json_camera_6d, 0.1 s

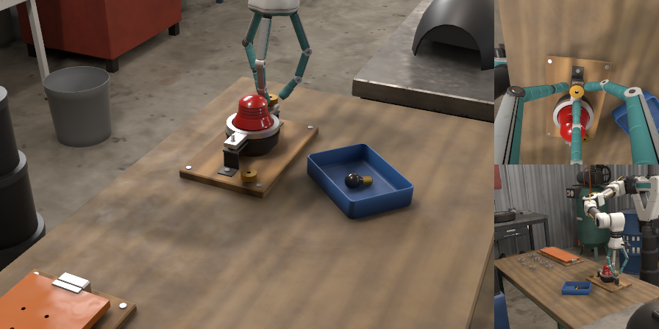R 41 -124 1180, -2 89 46, 65 36 -67, 30, tips 0 -22 199, 18 11 199, -19 11 200. Camera 577, -1 -86 -51
{"arm": {"position": [0.041, -0.124, 1.180], "rotation": [0.763, -0.283, 0.580, 0.646, 0.363, -0.672], "gripper": 0.030, "thumb": [0.000, -0.022, 0.199], "index": [0.018, 0.011, 0.199], "middle": [-0.019, 0.011, 0.200]}}

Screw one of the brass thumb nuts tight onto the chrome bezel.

{"arm": {"position": [0.041, -0.124, 1.180], "rotation": [0.202, -0.446, 0.872, 0.979, 0.115, -0.169], "gripper": 0.030, "thumb": [0.000, -0.021, 0.199], "index": [0.018, 0.011, 0.199], "middle": [-0.018, 0.010, 0.199]}}
